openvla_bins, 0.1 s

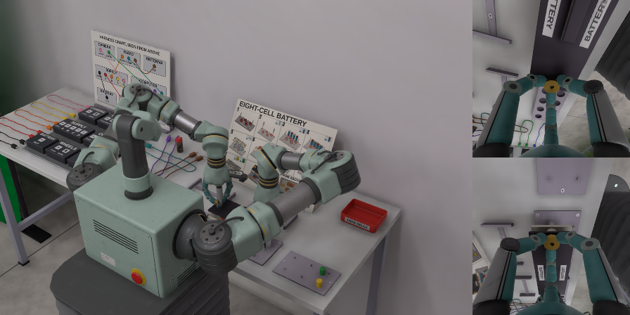R 101 202 1795, 3 84 54, -91 24 -33, 20, tips 0 -17 146, 16 9 147, -16 9 146. L -58 143 1895, 2 83 55, 16 54 -83, 20, tips 0 19 146, 15 -9 146, -15 -9 146. Base. Camera 1263, -3 -84 -55

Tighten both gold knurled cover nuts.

128 128 128 129 162 151 9 128 128 128 128 128 128 128 128 128 128 128 128 130 161 150 9 128 128 128 128 128 128 128 128 128 128 128 128
